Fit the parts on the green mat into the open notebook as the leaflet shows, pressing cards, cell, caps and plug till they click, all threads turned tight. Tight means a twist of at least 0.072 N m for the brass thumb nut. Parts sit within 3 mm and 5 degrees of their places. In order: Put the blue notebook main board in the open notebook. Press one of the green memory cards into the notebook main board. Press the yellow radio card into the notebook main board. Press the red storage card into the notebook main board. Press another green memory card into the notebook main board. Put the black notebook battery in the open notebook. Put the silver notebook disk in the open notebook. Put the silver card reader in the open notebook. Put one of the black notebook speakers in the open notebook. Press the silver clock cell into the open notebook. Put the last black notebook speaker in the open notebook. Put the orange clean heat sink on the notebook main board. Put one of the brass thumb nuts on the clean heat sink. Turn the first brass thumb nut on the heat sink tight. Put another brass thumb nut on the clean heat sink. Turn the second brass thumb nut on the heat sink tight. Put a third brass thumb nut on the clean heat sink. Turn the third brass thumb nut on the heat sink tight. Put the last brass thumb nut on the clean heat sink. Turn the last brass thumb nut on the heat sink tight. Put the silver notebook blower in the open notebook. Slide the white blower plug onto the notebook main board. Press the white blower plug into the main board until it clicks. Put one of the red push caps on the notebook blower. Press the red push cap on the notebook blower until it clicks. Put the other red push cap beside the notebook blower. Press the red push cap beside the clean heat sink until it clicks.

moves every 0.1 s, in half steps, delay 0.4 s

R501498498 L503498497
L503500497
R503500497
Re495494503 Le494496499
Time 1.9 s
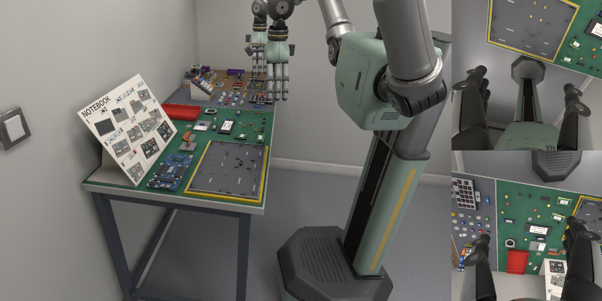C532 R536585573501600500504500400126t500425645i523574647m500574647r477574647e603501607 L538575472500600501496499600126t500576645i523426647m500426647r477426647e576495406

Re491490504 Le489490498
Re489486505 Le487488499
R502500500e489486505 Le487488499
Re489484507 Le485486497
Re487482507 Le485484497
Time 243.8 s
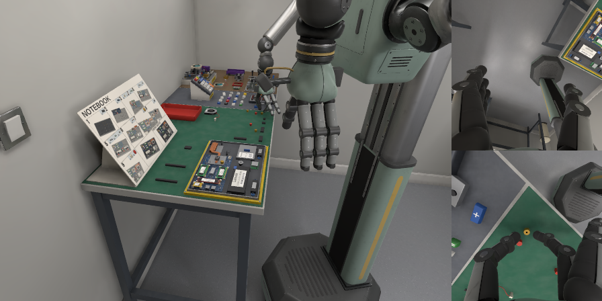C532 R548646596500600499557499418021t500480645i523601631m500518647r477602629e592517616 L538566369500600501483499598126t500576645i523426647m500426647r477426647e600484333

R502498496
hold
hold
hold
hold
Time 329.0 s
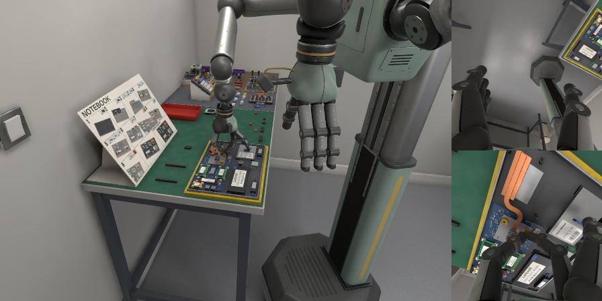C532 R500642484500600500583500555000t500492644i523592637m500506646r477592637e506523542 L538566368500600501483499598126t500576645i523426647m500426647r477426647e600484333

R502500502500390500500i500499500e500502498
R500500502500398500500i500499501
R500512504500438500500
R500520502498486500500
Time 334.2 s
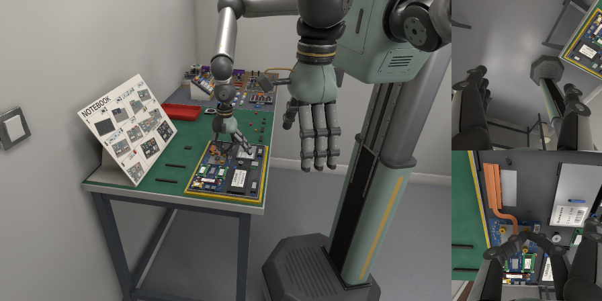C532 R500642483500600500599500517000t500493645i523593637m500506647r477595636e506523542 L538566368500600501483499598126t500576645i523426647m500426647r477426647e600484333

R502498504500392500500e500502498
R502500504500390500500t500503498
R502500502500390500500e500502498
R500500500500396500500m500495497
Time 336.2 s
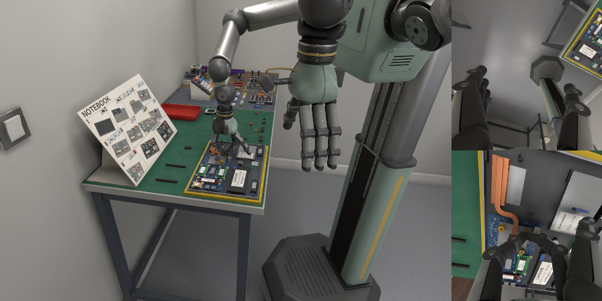C532 R500643484500600500600500491000t500492645i523591638m500506644r477591638e510539549 L538566368500600501483499598126t500576645i523426647m500426647r477426647e600484333

R500518504500612500500e504512498
R501518506500614500500e502508496
R501516506502612500500e502508496
R503516506502612500500e504512498
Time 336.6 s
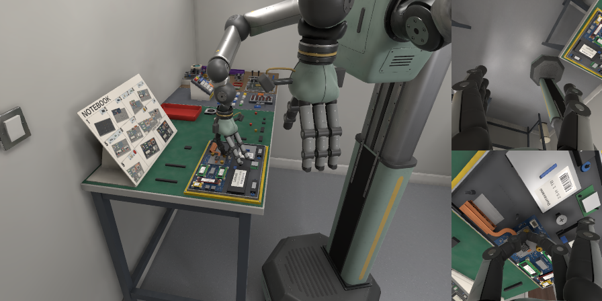C532 R500643483500600500560500420000t500492645i523591638m500506644r477591638e512544550 L538566368500600501483499598126t500576645i523426647m500426647r477426647e600484333

R503518506500612500500e500502496
R503518508500614500500e502508500
R503516508500614498500e504512500
R503518508500606498500e502506498
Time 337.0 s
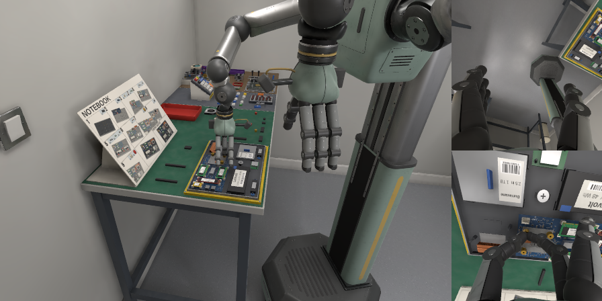C532 R500643483500600500481500402000t500492645i523591638m500505645r477591638e512544550 L538566368500600501483499598126t500576645i523426647m500426647r477426647e600484333

R505518508502568500500e502508496
R505518508502526500500
hold
hold
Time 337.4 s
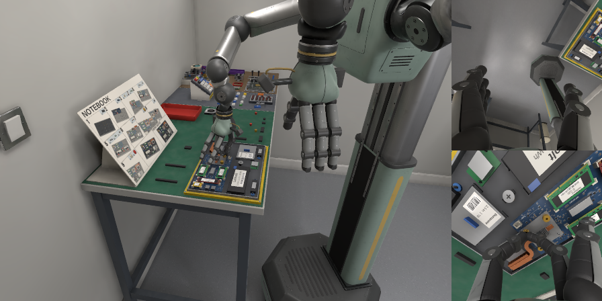C532 R500643483500600499416500446000t500492645i523591638m500505645r477591638e511543550 L538566368500600501483499598126t500576645i523426647m500426647r477426647e600484333

R505504508t500503499i500503498r500501499
R505494508500494498500t500500499m500500501r500505496e494482497
R503492506500456500500t500497500i500510492m500503501r500510493e487464491
R502494502500414500500t500496500i500507495m500504501r500510492e487464487
R504496502500394500500r500507494
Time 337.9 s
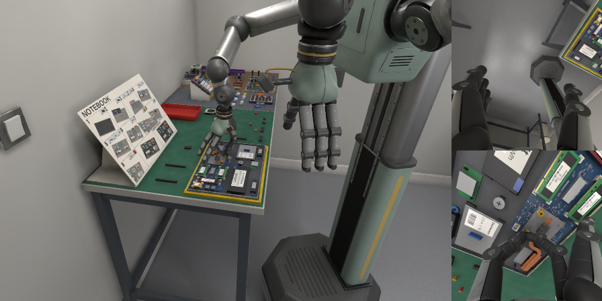C532 R500643483500600500410500456000t500492645i523591638m500505645r477591638e511544550 L538566368500600501483499598126t500576645i523426647m500426647r477426647e600484333

R504498502500390500500t500502500i500504496m500498500
R502500502500392500500t500505500m500495500e490472485
R500500502500390500500
R500498500498390500500t500501499m500498499
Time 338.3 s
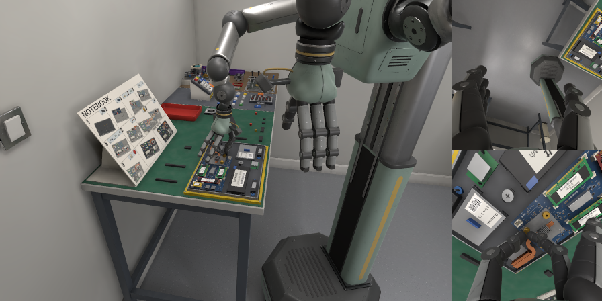C532 R500642484501600500438501422002t500489645i523599633m500509647r477600631e509537549 L537566368500600501483499598126t500576645i523426647m500426647r477426647e600484333

R502498502498390500500t500504498i500497502m500494497r500498502
R502500504500390500500i500496504m500493497r500497503e492470483
R502500502500390500500t500504499i500496504r500496504
R500498500500390500500i500495504r500494504
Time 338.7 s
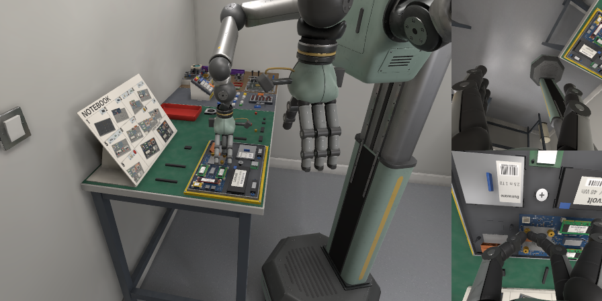C532 R500642484500600500517500401000t500492645i523602630m500507647r477602629e507531546 L538566368500600501483499598126t500576645i523426647m500426647r477426647e600484333

R502498502500390500500i500496503r500494505
R502498502498390500500r500494505e497486490
R500498502500392500500i500496503r500496503
R500500504500390500500e500502496
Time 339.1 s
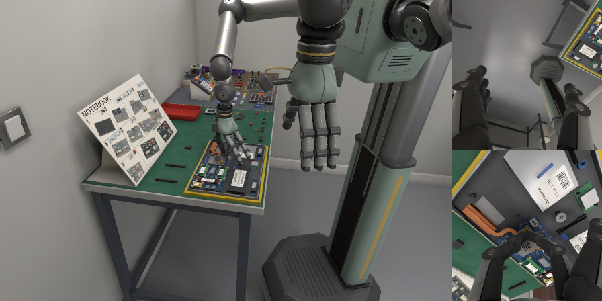C532 R501642484500600500584500447000t500492645i523599633m500506647r477599632e506525543 L538566368500600501483499598126t500576645i523426647m500426647r477426647e600484333

R500498502498390502500m500495498r500500499e500506502
R502500504498392500500r500499501e500504502
R502498502500390500500e499500494
R502498502500388500500t500503499e500502496
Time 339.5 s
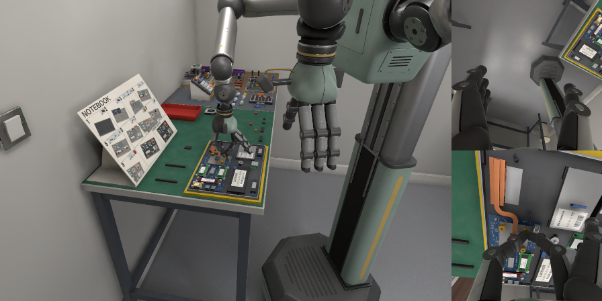C532 R500642484500600500596500527000t500492645i523594636m500506647r477593637e505522541 L538566368500600501483499598126t500576645i523426647m500426647r477426647e600484333

R502504502500396502500r500499500e500506498
R500516502500438502500r500501499e502522502
R500524502500486500500t500502498r500501499e504532502
R500526502498544500500r500499500
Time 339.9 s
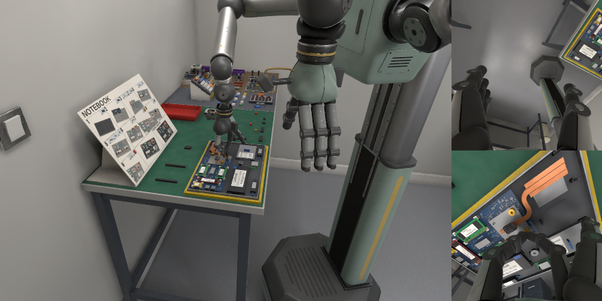C532 R500642484501600500544500590000t500492645i523592638m500506647r477592638e505523542 L538565368500600501483499598126t500576645i523426647m500426647r477426647e600484333

R500524502498590500500m500496500r500499501
R502522502500610498500t500503499
R502522500500612498500
R502522502500612500500
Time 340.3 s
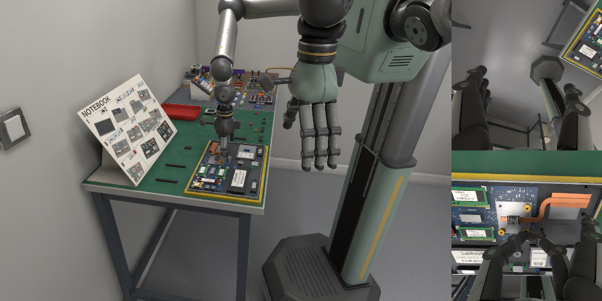C532 R500643484500600500513500599000t500491645i523592638m500505645r477592637e506527543 L538565368500600501483499598126t500576645i523426647m500426647r477426647e600484333

R504520502500606500500t500504500m500496501e509536509
R504506502498568500500t500503500i500503498m500498502r500503498e505516506
R502496500498524500500t500501500i500511491m500504503r500512491
R504508500500506498500t500502500
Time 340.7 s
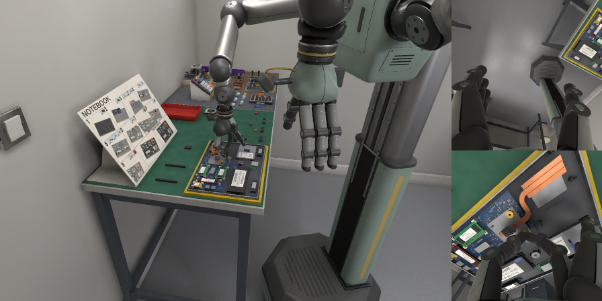C532 R500643484500600500579500561000t500491644i523592638m500504644r477591638e508534547 L538566368500600501483499598126t500576645i523426647m500426647r477426647e600484333

R506522501500510498500t500505498i500505495m500497499r500506495
R506524501500548500500i500497502m500497500r500498501
R504520502500590500500i500495504r500495504
R502520502500608500500r500494505
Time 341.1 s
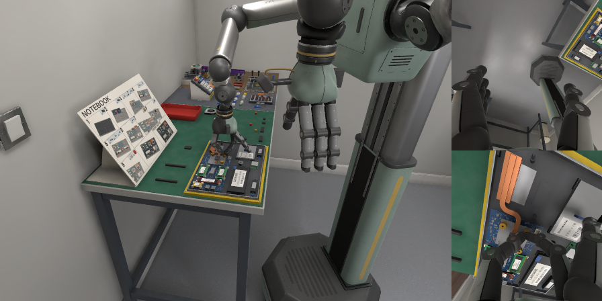C532 R500643484500600500597500525000t500490645i523597634m500505646r477597634e508535548 L537566368500600501483499598126t500576645i523426647m500426647r477426647e600484333

R502520502500614500500i500496503r500495504
R502520502500612500500i500495503r500495504e510532503
R504516504500606498500i500496503r500497502e508526503
R504494504500566498500t500504499i500500501m500502503r500501499e500500504
